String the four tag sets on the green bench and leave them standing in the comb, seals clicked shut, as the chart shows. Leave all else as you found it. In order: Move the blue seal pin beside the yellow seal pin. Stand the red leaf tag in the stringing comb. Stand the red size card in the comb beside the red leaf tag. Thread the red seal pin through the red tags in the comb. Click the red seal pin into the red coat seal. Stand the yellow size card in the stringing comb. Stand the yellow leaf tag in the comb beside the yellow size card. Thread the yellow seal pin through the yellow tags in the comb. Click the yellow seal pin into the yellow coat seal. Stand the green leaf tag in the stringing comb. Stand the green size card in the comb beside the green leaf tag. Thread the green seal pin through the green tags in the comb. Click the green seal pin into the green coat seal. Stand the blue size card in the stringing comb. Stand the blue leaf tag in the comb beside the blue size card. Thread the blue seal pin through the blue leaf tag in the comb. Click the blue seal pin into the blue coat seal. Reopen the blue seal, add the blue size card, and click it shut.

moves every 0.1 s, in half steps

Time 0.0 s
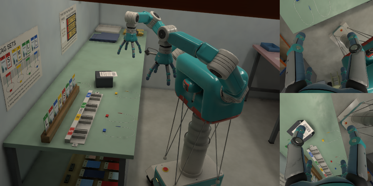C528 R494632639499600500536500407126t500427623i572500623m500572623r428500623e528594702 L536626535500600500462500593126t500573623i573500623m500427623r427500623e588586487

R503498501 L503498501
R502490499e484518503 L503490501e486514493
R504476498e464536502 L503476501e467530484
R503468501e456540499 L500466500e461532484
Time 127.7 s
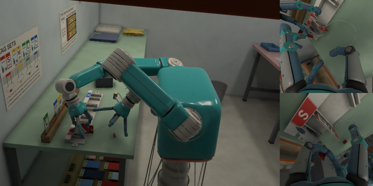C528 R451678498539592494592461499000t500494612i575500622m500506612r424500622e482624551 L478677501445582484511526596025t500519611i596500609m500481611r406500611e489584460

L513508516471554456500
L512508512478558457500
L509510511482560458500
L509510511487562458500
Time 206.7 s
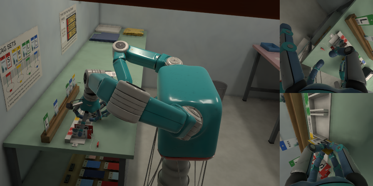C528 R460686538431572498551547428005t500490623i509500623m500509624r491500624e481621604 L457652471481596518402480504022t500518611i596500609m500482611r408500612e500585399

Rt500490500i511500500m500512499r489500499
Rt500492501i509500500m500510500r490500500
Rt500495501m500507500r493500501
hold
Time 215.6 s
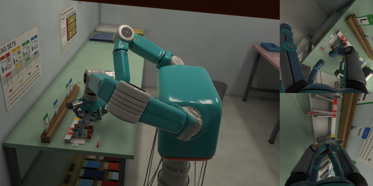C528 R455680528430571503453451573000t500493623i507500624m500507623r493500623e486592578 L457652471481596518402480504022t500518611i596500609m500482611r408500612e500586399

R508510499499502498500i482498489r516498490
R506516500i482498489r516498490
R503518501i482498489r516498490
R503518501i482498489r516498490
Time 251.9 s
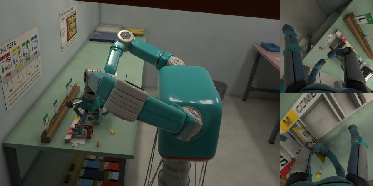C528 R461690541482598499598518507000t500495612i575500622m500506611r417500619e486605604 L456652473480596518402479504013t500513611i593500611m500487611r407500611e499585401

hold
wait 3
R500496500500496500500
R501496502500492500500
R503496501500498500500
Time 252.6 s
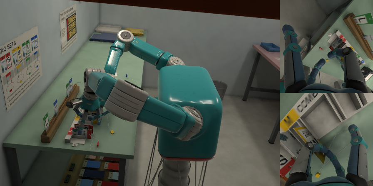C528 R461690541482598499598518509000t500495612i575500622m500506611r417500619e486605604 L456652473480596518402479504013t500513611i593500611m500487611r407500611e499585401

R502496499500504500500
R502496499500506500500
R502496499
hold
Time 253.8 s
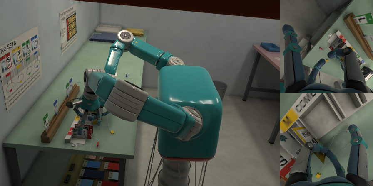C528 R461690541483598499598517507000t500495612i575500622m500506611r417500619e486605604 L456652473480596518402479504013t500513611i593500611m500487611r407500611e499585401

R500494500
hold
hold
R503496501
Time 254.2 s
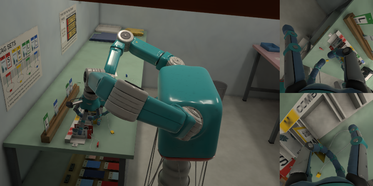C528 R461690541483598499598517507000t500495612i575500622m500506611r417500619e486605604 L456652473480596518402479504013t500513611i593500611m500487611r407500611e499585401

R504496500t500512488m500486489
R504498498
R502500499498504501500
R501500497498510501500
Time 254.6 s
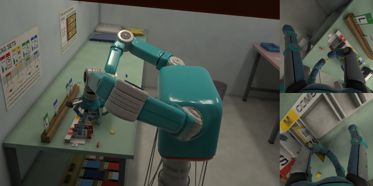C528 R461690541483598499598517507000t500495612i575500622m500506611r417500619e486605604 L456652473480596518402479504013t500513611i593500611m500487611r407500611e499585401

R502498495498512501500
R502496495498510501500
hold
hold
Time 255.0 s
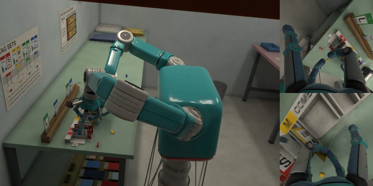C528 R461690540482598499598518499000t500495612i575500622m500506611r417500619e486605604 L456652473480596518402479504013t500513611i593500611m500487611r407500611e499585401

R499494498495500489500 L506506526504502509500
R497490497491500478500t500511489m500488491 L510516554506504519500
R494488500488500471500t500510490m500489492 L512522580506504526500
R494486500484500463500t500509491m500490493 L513526592509504531500
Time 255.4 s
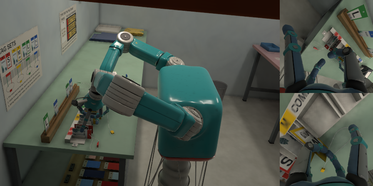C528 R461688540496600493600503498000t500495612i575500622m500506611r417500619e486608606 L457655484469593522406467505013t500513611i593500611m500487611r407500611e495584407

R491486499484502461500m500491494 L514530600512506534500
R491486499484504461500t500509492 L515530602512506534500
R491488499486504461500t500508492m500492495 L516530600512506534500e462512601
R491488499486506461500 L516530600512506534500e462526605
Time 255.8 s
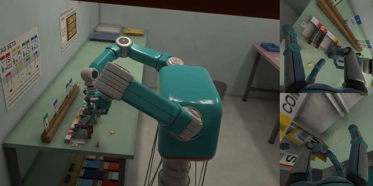C528 R459686539526595481596473498000t500495612i575500622m500506611r417500619e485616607 L459662506448580531417444506013t500513611i593500611m500487611r407500611e487584427

R491488499486508461500 L514530600512506534500e462542610
R491488499486508461500 L513528599514506533500e468552609
R494490500486508461500 L512522580512504528500e482542590
R494490500489508463500t500508493 L508514555509502520500
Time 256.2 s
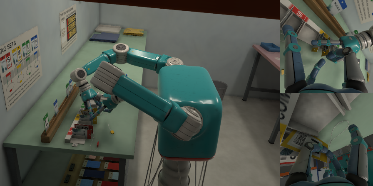C528 R457683539549582470586448497000t500495612i575500622m500506612r417500619e482625604 L462668525434565538431427504013t500513611i593500611m500487611r407500611e481593450

R494490500492508471500 L505506528505502511500
R497492499493506479500
R500496500497502488500
R502498499498500496500 L502498499
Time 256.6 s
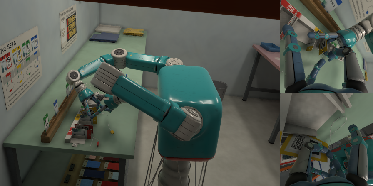C528 R457682539563568463573431497000t500495612i575500622m500506612r417500619e481631600 L462670531430559541437423503013t500513611i593500611m500487611r407500611e480596454

hold
hold
hold
L496506502
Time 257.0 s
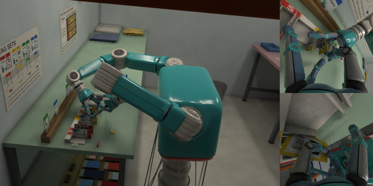C528 R457682539563568463573431497000t500495612i575500622m500506612r417500619e481631600 L462670531430559541437423503013t500513611i593500611m500487611r407500611e480596454

R500496500 L490516507
L485524511
L483528511
L483530511e493526514
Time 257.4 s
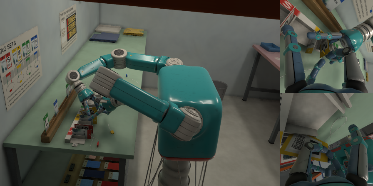C528 R456682539563568463573431497000t500495612i575500622m500506612r417500619e481631600 L459675533430559541437423503013t500513611i593500611m500487611r407500611e478601456

L483532511e494526516
L485526511e494524511
L487520510e495522509
L490512507e498512505
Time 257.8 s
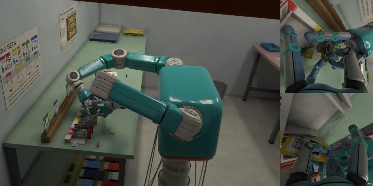C528 R456682539563568463573431497000t500495612i575500622m500506612r417500619e481631600 L455682535430559541437423503013t500513611i593500611m500487611r407500611e477606459

L494504502e499506503
hold
hold
hold
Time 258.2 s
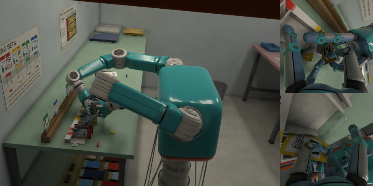C528 R456682539563568463573431497000t500495612i575500622m500506612r417500619e481631600 L454683535430559541437423503013t500513611i593500611m500487611r407500611e477607459

Lt500495500i503500497m500505500
L503496501
Lt500495500m500505500
Lt500495500m500505500
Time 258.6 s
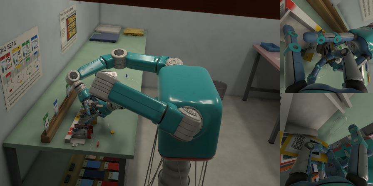C528 R456682539563568463573431497000t500495612i575500622m500506612r417500619e481631600 L454683536430559541437423503003t500508611i593500612m500491611r407500611e477607459

Lt500495500m500505500
Lt500498500m500501500
Lt500499498i503500498m500504496r498500498
Lt500497496i501500500m500508493r501500500
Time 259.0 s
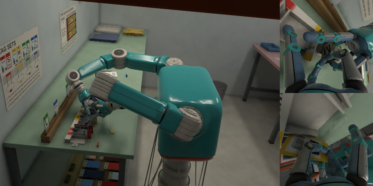C528 R456682539563568463573431497000t500495612i575500622m500506612r417500619e481631600 L454683536430559541437423503001t500506611i594500611m500492612r407500611e477606459

L500498500i497500502m500507494r503500503
Lt500499499i495500504m500504497r503500502
hold
hold
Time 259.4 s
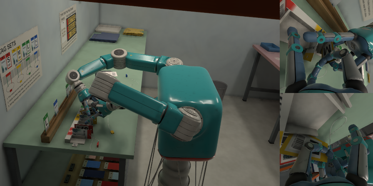C528 R456682539563568463573431497000t500495612i575500622m500506612r417500619e481631600 L454683536430559541437423503000t500506610i588500616m500492611r411500614e477607459

L502496499r503500502
R501496502 L504494498r504500503
R499494503t500504497m500496498r499500499 L504494498m500505496r504500503
Rt500499500m500499500r499500500
Rt500498500m500501500 Lt500498499m500502499
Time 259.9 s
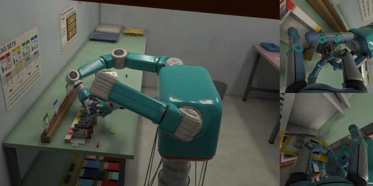C528 R456681539563568463573431497000t500495612i575500622m500506612r418500619e481631600 L454682535430559541437423503000t500506610i588500616m500494609r414500617e477606459

Rt500497500m500503500r499500499
Rt500494500i504500498m500506500r497500498 Lr500500499
Rt500494500i512500494m500506500r492500495 Lm500502499
Ri514500492r490500493 Lr500500499
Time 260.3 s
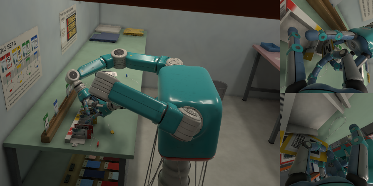C528 R456681539563568463573431497008t500489612i579500620m500511612r414500617e481631600 L454682535430559541437423503000t500505610i588500616m500494610r416500617e477606459

Ri511500493r491500493 Lr500500501
Ri511500492r494500495 Lr500500501
hold
R501494502i506500495m500500499r497500497 Lr498500498
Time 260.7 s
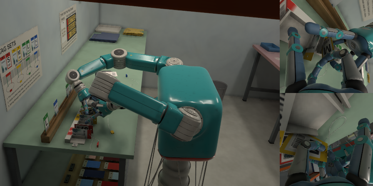C528 R456681539563568463573431497012t500487612i593500611m500513612r407500611e481631600 L454682535430559541437423503000t500505610i587500616m500494610r415500618e477606459

R497490508r497500497 Lr495500497
R492488512r497500497 L503496497
R492488512i501500499 L501496491
R495490509 L498492486
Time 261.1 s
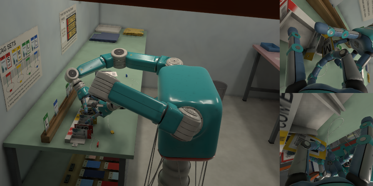C528 R454680541563568463573431497012t500487612i596500609m500513611r407500611e481630600 L454682535430559541437423503000t500505610i587500616m500494610r412500615e477606458

L497486482r500500499
L497478482r501500501
L496474480r502500501
R496482491 L497474473r504500502e504478474
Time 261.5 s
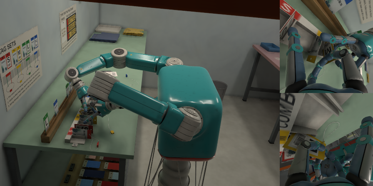C528 R454679542563568463573431497012t500487612i596500609m500513611r407500611e481630600 L453679531430559541437423503000t500505610i587500616m500494610r411500615e477603453

R484458477502502499500 L500476463r501500501e505476465
R480442452 L501480461r502500501e504480464
R486440426500500500500 L500486470
R495454432 L501488482r501500500
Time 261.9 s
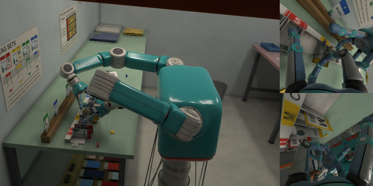C528 R450669532563568463572431496012t500487612i596500609m500513611r407500611e479626589 L453675523430559541436423503000t500505610i587500616m500494610r415500617e478599446

R501478467 Lr501500500
L502496499
hold
hold
